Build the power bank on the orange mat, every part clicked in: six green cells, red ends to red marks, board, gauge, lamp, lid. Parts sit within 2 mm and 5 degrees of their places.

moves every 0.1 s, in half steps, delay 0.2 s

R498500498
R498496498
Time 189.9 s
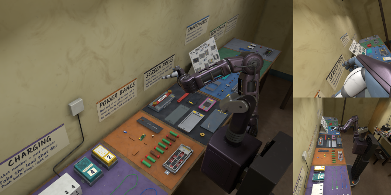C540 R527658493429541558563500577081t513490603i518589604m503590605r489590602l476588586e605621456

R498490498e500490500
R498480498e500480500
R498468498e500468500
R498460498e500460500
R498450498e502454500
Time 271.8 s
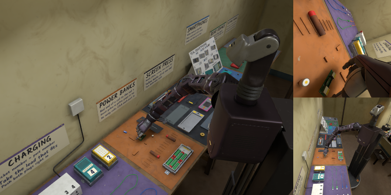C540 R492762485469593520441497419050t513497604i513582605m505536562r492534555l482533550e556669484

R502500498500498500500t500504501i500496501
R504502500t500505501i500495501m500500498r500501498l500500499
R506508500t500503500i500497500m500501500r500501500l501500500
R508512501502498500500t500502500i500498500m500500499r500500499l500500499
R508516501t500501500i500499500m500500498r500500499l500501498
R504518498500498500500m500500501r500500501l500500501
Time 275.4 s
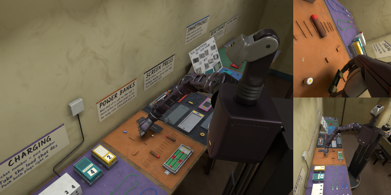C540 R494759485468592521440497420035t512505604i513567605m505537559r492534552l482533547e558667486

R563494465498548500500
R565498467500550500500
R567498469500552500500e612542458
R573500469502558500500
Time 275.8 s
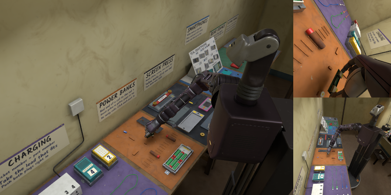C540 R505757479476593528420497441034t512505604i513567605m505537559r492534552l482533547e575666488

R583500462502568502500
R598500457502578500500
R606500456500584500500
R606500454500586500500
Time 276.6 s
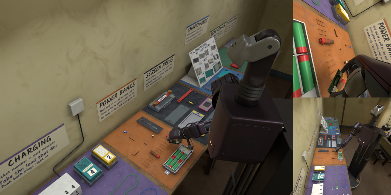C540 R541756466509593536405497531034t512505604i513567605m505537559r492534552l482533547e618684451

R546508473500542500500e511504431
R525508484500524500500e504502472
hold
hold
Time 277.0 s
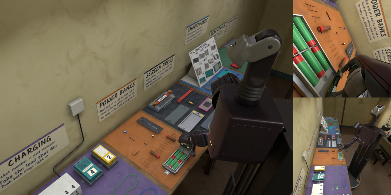C540 R555757459521593531422497562034t512505604i513567605m505537559r492534552l482533547e624686428

R498500498
hold
R498500496500500498500
hold
R496502496500502494500e493504512
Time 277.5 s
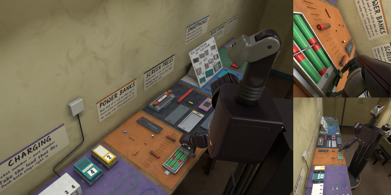C540 R556758459522593531423497564034t512505604i513567605m505537559r492534552l482533547e624686428

R496502494501502492500e491504513
R496502494501502492500
R496504494
R498506496e495504512
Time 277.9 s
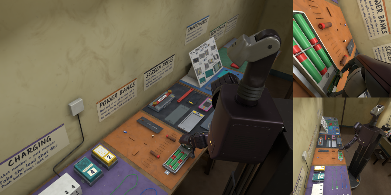C540 R556758459525592531424500565034t512505604i513567605m505537559r492534552l482533547e623686429

R498506498
hold
hold
hold
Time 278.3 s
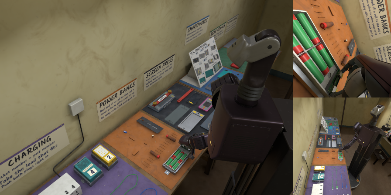C540 R556759458527591530424500565034t512505604i513567605m505537559r492534552l482533547e622687430

hold
hold
R496500500
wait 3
Rt499504500i500497500
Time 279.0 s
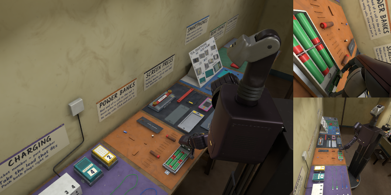C540 R555759458527592530424500565034t512505604i513567605m505537559r492534552l482533547e622687430

Rt500501500i500499500
Rt500499500i500501500
Rt500497500i500503500
Rt500495500i500505500
Rt501493500i500510500m500500502r500500502l500500501
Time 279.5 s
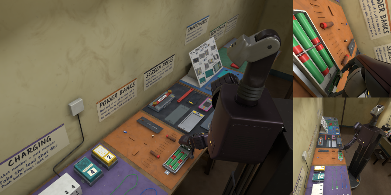C540 R555759458527592530424500565036t512504604i513568605m505537559r492534552l482533547e622687430

Rt501497500m500500503
hold
Rm500500502r500500502l501500501
Rl501500501
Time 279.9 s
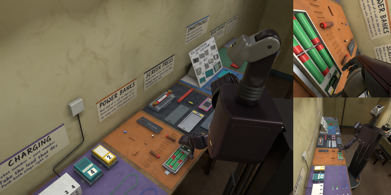C540 R555759458527592530424500565046t512498604i513577605m505536560r492534553l482533548e622687430

R498498498t500501500r500500502l501500501
R498494498498500502500l500500501
R500488498494500506500
R504486502476500520500
R508486505461500535500
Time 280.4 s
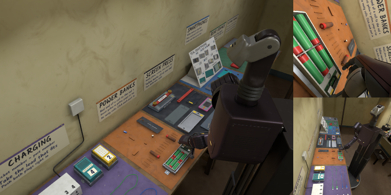C540 R555758458525592529424500565045t513500604i513578605m505536562r492534555l482533550e623686431

R508488507455500539500
R506492504461500533500
R502494502476500520500
hold
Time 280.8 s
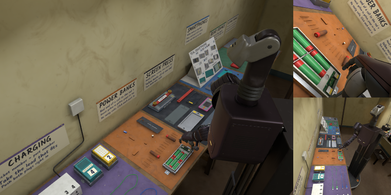C540 R556756459507600507424500565045t513500604i513578605m505536562r492534555l482533550e628679438

hold
hold
hold
R498502500t500512500i500487500
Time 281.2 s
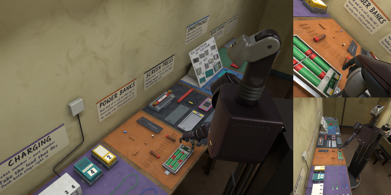C540 R556756458500600500424500565045t513500604i513578605m505536562r492534555l482533550e631675441

Rt500513500i500486500
R498504498t500512500i500487500
R498504498t500510500i500495500
R498506498t500502500i500495500
R498506498t500501500
